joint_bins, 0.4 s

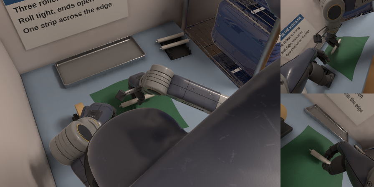R joints -24 21 -21 86 -19 -79 45, 481 36 885, 1 -1 -100, 100 -1 1, 11, tips 16 34 124, 23 61 125, 6 60 125, -10 43 56, -22 42 51. L joints 11 -9 10 129 39 -89 -46, 365 183 973, 15 -10 -98, -80 57 -18, 40, tips 15 -19 124, 23 -74 125, 6 -74 125, -10 -40 66, -22 -39 59. Torso joints 660. Base. Camera -54 265 1643, 57 -25 -78, -44 -90 -3

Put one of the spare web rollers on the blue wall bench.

122 129 125 126 126 126 135 0 128 128 128 128 128 128 128 128 128 128 128 128 128 128 128 128 128 128 128 128 128 128 106 128 128 128 128 128 128 128 128 128 128 128 128 128 128 128 128 128 128 128
